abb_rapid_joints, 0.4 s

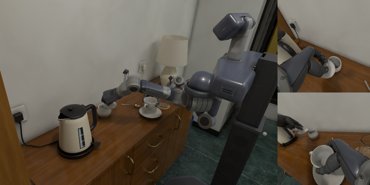R joints -74 19 78 114 30 -85 8, 435 -2 891, -9 76 -65, 99 11 -1, 77, tips 15 2 125, 21 93 125, 4 93 126, -12 90 122, -28 91 109. L joints -48 62 76 107 -38 -72 8, 570 232 944, 39 -36 -85, -67 -75 1, 12, tips 15 -30 124, 24 -58 126, 6 -57 125, -10 -42 56, -22 -42 51. Torso joints 529. Camera -128 932 1529, 51 -72 -47, -79 -61 8
T_ROB_R: MoveAbsJ [-73.8,19.5,78.3,113.9,30.0,-85.0,8.1], vmax, fine, tool0;
T_ROB_R: g_MoveTo 76.5;
T_ROB_R: Set_thumb [15.1,1.6,124.5];
T_ROB_R: Set_index [20.6,93.3,125.4];
T_ROB_R: Set_middle [3.9,92.9,125.6];
T_ROB_R: Set_ring [-12.4,90.2,121.7];
T_ROB_R: Set_little [-27.6,90.7,108.7];
T_ROB_L: MoveAbsJ [-48.4,62.4,76.5,107.1,-37.6,-71.7,8.4], vmax, fine, tool0;
T_ROB_L: g_MoveTo 12.2;
T_ROB_L: Set_thumb [15.0,-30.4,124.4];
T_ROB_L: Set_index [23.7,-58.1,126.1];
T_ROB_L: Set_middle [6.5,-57.1,125.2];
T_ROB_L: Set_ring [-10.1,-42.3,56.0];
T_ROB_L: Set_little [-21.9,-42.0,50.9];
Set_torso [528.8];

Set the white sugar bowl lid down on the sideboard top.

T_ROB_R: MoveAbsJ [-73.7,19.5,78.3,114.0,30.0,-85.1,8.1], vmax, fine, tool0;
T_ROB_R: g_MoveTo 61.6;
T_ROB_R: Set_thumb [16.7,13.5,125.1];
T_ROB_R: Set_index [20.1,83.1,126.5];
T_ROB_R: Set_middle [4.0,92.3,125.6];
T_ROB_R: Set_ring [-12.4,89.8,121.7];
T_ROB_R: Set_little [-28.0,92.2,108.1];
T_ROB_L: MoveAbsJ [-46.7,52.1,86.0,110.0,-16.2,-77.6,-9.0], vmax, fine, tool0;
T_ROB_L: g_MoveTo 0.4;
T_ROB_L: Set_thumb [17.4,-45.2,120.3];
T_ROB_L: Set_index [21.7,-48.5,122.8];
T_ROB_L: Set_middle [5.8,-51.8,123.0];
T_ROB_L: Set_ring [-10.3,-43.5,55.7];
T_ROB_L: Set_little [-21.5,-42.0,50.7];
